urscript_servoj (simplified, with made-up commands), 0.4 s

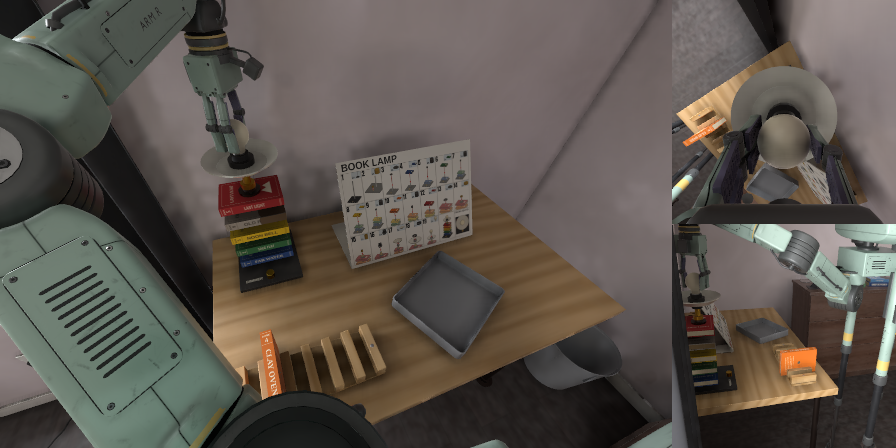R joints -39 121 81 67 -116 -109 -95, 781 -1 379, 0 0 -100, 86 -51 0, 55. Torso joints 609. Base. Head -20 44. Camera 233 -27 622, 68 -24 -70, -33 -94 0
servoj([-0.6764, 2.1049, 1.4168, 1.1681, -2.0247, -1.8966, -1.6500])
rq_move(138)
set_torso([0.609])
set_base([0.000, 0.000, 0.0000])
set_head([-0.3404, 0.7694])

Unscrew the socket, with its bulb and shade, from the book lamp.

servoj([-0.6787, 2.1197, 1.4385, 1.1687, -2.0455, -1.8838, -2.5494])
rq_move(151)
set_base([0.000, 0.000, -0.0001])
set_head([-0.3403, 0.7683])
